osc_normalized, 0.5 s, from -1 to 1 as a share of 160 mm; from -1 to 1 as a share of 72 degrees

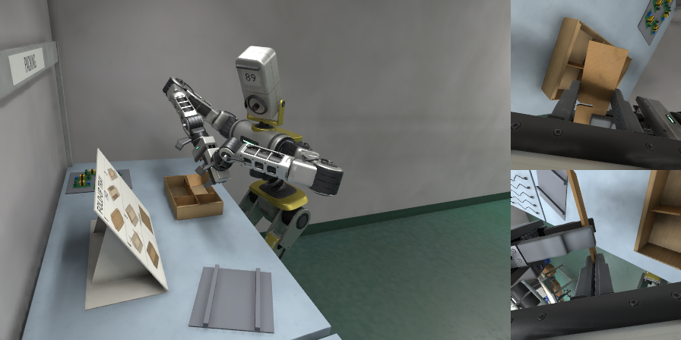R 316 60 179, 0 71 -71, 0 -71 -71, 2. L 359 72 172, 0 -70 -71, 0 -71 70, 45. Base. Camera 901 947 615, -62 -70 -36, -77 63 9

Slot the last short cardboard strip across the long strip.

[-0.001, -0.013, -0.006, -0.010, 0.005, -0.006, 1.00, 0.005, 0.080, 0.084, 0.000, 0.000, 0.000, -0.09, 0.000, 0.000, 0.000]
